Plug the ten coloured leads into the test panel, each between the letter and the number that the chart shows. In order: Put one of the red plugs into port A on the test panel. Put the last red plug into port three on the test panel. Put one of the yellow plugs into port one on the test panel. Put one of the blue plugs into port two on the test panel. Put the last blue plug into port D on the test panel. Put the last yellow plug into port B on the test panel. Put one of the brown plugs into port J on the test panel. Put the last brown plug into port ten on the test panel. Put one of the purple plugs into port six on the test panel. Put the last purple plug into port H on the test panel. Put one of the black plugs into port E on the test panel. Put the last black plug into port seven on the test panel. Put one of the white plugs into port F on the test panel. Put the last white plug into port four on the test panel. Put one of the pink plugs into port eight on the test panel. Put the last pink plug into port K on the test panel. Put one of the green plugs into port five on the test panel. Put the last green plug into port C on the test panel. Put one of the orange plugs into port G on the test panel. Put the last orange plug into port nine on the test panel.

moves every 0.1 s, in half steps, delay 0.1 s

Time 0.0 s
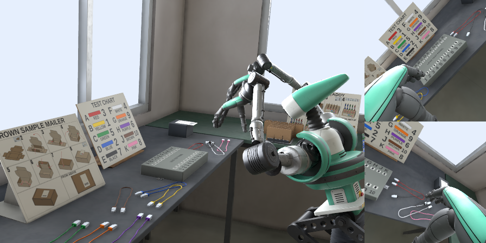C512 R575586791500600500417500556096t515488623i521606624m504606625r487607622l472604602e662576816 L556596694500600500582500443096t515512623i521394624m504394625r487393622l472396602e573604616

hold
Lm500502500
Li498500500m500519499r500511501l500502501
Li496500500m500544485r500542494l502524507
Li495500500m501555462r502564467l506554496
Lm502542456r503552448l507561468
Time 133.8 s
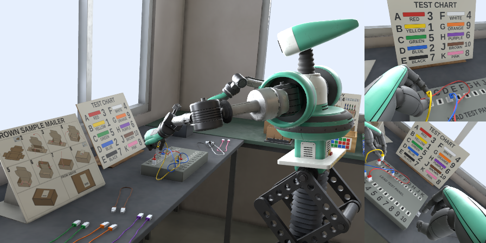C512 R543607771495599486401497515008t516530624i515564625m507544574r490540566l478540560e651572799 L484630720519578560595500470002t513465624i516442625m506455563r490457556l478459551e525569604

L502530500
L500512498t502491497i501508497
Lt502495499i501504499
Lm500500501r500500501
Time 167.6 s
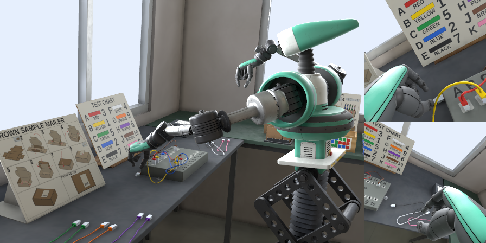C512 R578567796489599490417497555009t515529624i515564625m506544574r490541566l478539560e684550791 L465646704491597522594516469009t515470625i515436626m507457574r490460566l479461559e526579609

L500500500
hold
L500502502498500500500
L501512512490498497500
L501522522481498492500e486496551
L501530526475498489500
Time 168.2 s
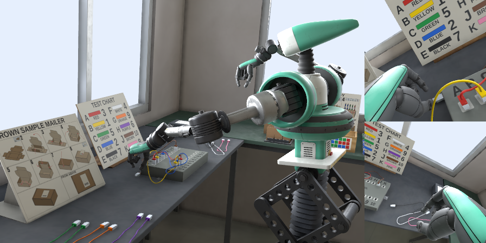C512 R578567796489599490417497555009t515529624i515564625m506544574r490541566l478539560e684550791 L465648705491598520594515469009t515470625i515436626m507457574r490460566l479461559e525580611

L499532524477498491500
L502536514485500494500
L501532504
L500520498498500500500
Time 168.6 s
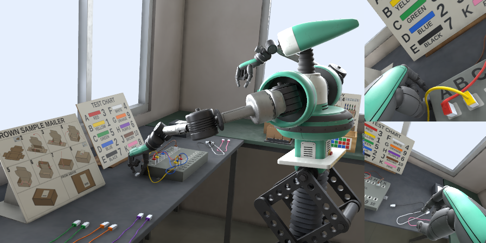C512 R578567797490599490417497555009t515529624i515564625m506544574r490541566l478539560e684550791 L465654709497600506595505469009t515470625i515436626m507457574r490460566l479461559e523580623

hold
Lt500501500
hold
Lt500498500i500503500
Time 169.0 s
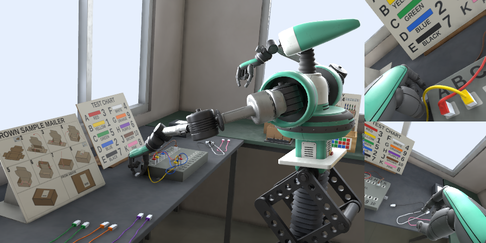C512 R579567796489599490417497555009t515529624i515564625m506544574r490541566l478539560e684550791 L466655709498600505595504468008t515469624i515436626m507457574r490460566l479461559e523581624

L500510498t500496500i501506500
L500506498
Lt500496500i501506500
Lt500495500i500506500
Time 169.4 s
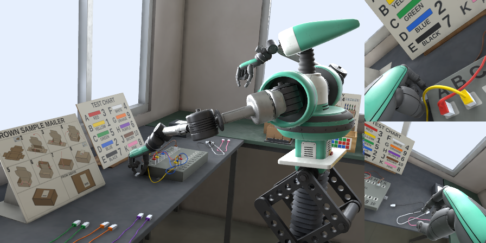C512 R579567796489599490417497555009t515529624i515564625m506544574r490541566l478539560e684550791 L466655709498600505595503468005t515468624i516441626m507457574r490460566l479461559e523581624

L498506498i500506500
Li501505499
Lt501488497i502512496m500500499r500499498l500500499
L498504498t501482495i503517494m500500497r500500497l500500497
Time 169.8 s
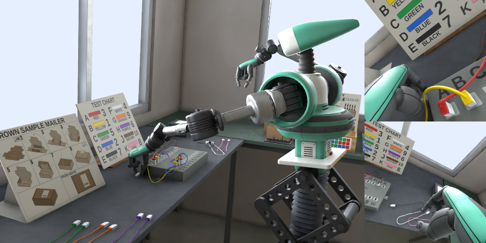C512 R578567796489599490417497555009t515529624i515564625m506544574r490541566l478539560e684550791 L466655709498600505595504468003t515468625i516444627m507457574r490460566l479461559e523581624

L500488498t502481494i503518493l501500497
L498466498m500500497r500500497
L500432500m500500497r500500497l501499498
L500412496t502482494m500500497l500500498
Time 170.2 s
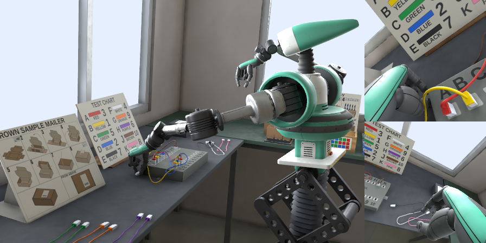C512 R578567796490599490417497555009t515529624i515564625m506544574r490541566l478539560e684550791 L465652709498600505595504468002t515467625i516445626m507456571r490460563l479461556e523580623

L498414480500506500500m500500497r500500497l500500498e494458465
L493438459500512500500m500500497l500500498
L490506450500514500500m500500497r500500497l500499498
L488566452500512498500
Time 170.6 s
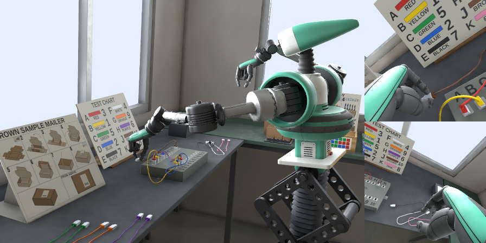C512 R578567797489599490417497555009t515529624i515564625m506544574r490541566l478539560e684550791 L465638706497600505594504466002t515467625i516445626m507456567r491460560l479460554e522573616

L488580448498514498500m500500497r499499498l500499498
L487554444500516500500
L491536457502512500500
L497534475500506500500m500499499r500498499l500499499
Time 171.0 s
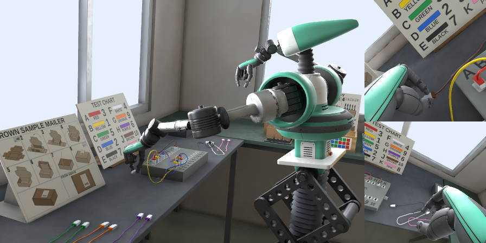C512 R578567796490599490417497555009t515529624i515564625m506544574r490541566l478539560e684550791 L462648695498600505589504456002t515467625i516445626m507456564r490459557l479459552e525575609

L499530492
L500528498
L500518502
hold
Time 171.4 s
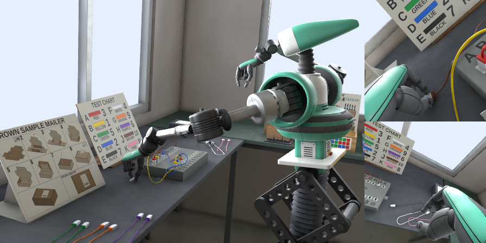C512 R578567796489599490417497555009t515529624i515564625m506544574r490541566l478539560e684550791 L462655691499600505588503453002t515467625i516445626m507455563r490458556l478458551e526577608

hold
hold
Lt501486496i502513495
Lt501495499i501504499
Lt500501500i500499500
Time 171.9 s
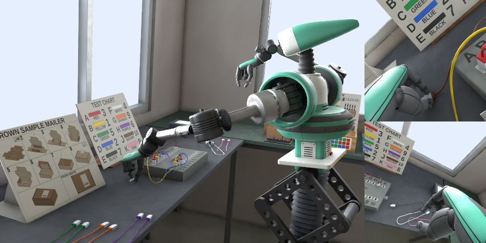C512 R578567796489599490417497555009t515529624i515564625m506544574r490541566l478539560e684550791 L462655691498600505588504453002t514467625i516445626m507455563r490458556l478458551e526578608

Li500499500
Lt500502500i500499500
Lt500503500i499499500
Lt500506500i499494499m500500502r500501501l500501501
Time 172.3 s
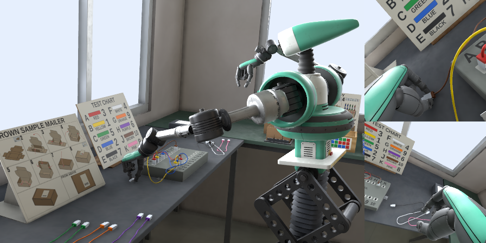C512 R578567796489599490417497555009t515529624i515564625m506544574r490541566l478539560e684550791 L462655692498600505588504453004t514468625i516442627m507455563r490458556l478458551e526578608

Lt501508500i499491498r500503503
Lt501508500i499493499m500501507r500502506l501502505
Lt501508500i500497500m500501504l500501504
Li500501500m499501507l501501506
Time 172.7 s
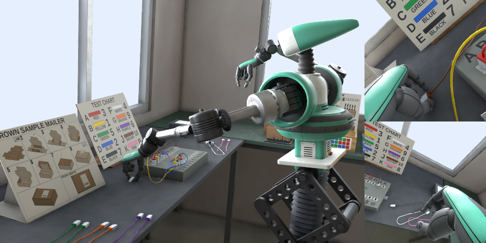C512 R578567796489599490417497555009t515529624i515564625m506544574r490541566l478539560e684550791 L462655692498600505588504453012t515472624i515434625m507456567r490460560l478460554e526578608

Lm499500505r500500502
Lm500500505r500500502l501501503
Lt500504501r500500502
L502500498r500500502l500500501
L502486498r500500502l500500501
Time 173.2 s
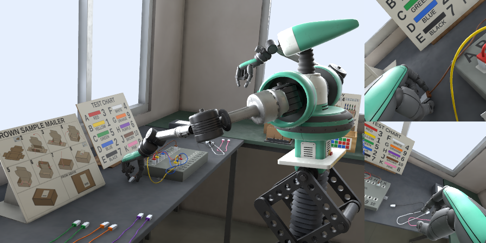C512 R578567796489599490417497555009t515529624i515564625m506544574r490541566l478539560e684550791 L462655691498600505588504453013t515474623i515435625m507457573r490460564l479461559e526578608

L502468498t500503501
L500456500t500498500e499480488
L500460498t500494500e497478492
L502476498t500494500
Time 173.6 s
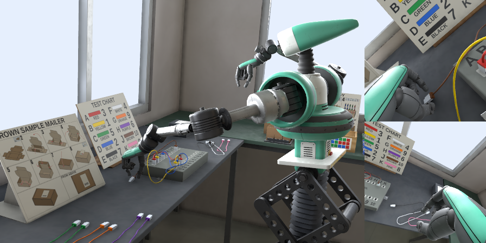C512 R578567796490599490417497555009t515529624i515564625m506544574r490541566l478539560e684550791 L462650691498600505588504453016t515477624i515435625m507457574r490460566l479461560e526576607

hold
hold
hold
R495510509498496502500 L500498502491500505500
